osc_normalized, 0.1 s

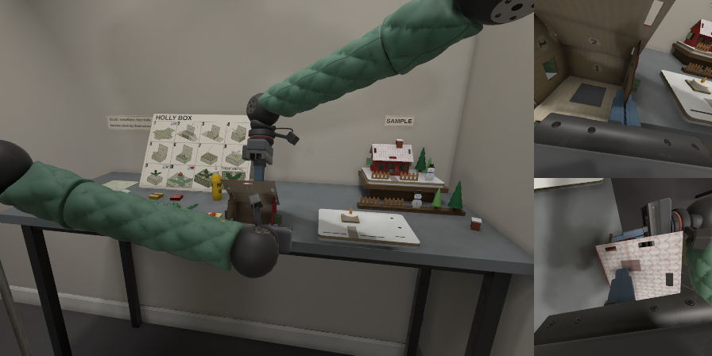R 635 -258 104, -35 -1 -94, -94 -1 35, 0. L 608 -302 15, 97 1 -25, 1 -100 0, 1. Base. Camera -32 -415 334, 94 19 -28, 20 -98 0

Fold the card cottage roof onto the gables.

[0.000, 0.000, 0.000, 0.000, 0.000, 0.000, 1.00, 0.000, 0.000, 0.000, 0.000, 0.000, 0.000, 0.99, 0.000, 0.000, 0.000]
